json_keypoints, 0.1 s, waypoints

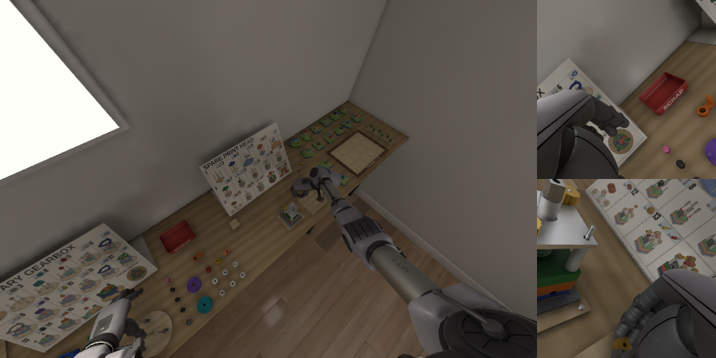R 550 -384 21, 0 0 -100, 75 67 0, 10, tips 15 35 124, 22 60 125, 5 60 125, -11 40 60, -27 38 55. L 369 320 220, 0 0 -100, -100 0 0, 96, tips 15 12 123, 26 -105 124, 5 -106 125, -16 -106 122, -40 -102 103. Base. Head -28 58. Camera 221 -32 910, 47 -25 -85, -47 -88 0
{"right": {"points": [549.9, -383.5, 140.6, 538.6, -393.9, 20.6, 561.0, -374.0, 20.5], "thumb": [14.7, 35.5, 123.8], "index": [21.6, 60.3, 125.2], "middle": [5.0, 60.5, 124.6], "ring": [-11.4, 40.1, 60.1], "little": [-27.2, 37.7, 54.6]}, "left": {"points": [369.4, 319.5, 340.0, 311.4, 319.5, 220.0, 427.4, 319.5, 220.0], "thumb": [15.0, 12.0, 123.1], "index": [25.9, -105.4, 124.4], "middle": [5.0, -106.2, 125.3], "ring": [-16.1, -106.3, 121.7], "little": [-39.7, -102.0, 103.2]}, "base": [0.0, 0.0, 0.000], "head": [-0.488, 1.013]}

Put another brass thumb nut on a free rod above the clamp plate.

{"right": {"points": [549.6, -383.0, 140.2, 542.1, -390.8, 20.2, 556.9, -377.4, 20.1], "thumb": [15.8, 45.5, 120.5], "index": [20.7, 53.9, 123.3], "middle": [5.0, 56.6, 123.6], "ring": [-11.4, 41.1, 57.8], "little": [-27.1, 38.7, 53.3]}, "left": {"points": [369.3, 319.5, 339.9, 311.3, 319.5, 219.9, 427.3, 319.5, 219.9]}, "base": [-0.2, -0.2, 0.000], "head": [-0.482, 1.014]}
